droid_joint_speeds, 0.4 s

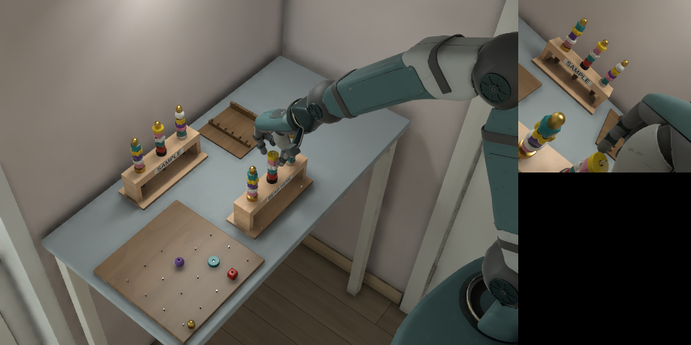R joints -5 15 120 8 -3, 571 62 150, 1 -3 -100, 99 13 0, 18, tips 15 24 124, 15 69 126, 7 44 74. Torso joints 581. Base. Camera -91 673 1090, 51 -44 -74, -64 -76 2

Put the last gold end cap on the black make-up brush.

[-0.23, -0.29, 0.12, 0.08, 0.40, 0.91, 0.000, 0.005, -0.001, 0.000, -0.010, -0.001, 0.000, 0.000, 0.000, 0.000, 0.000, 0.000, 0.000]
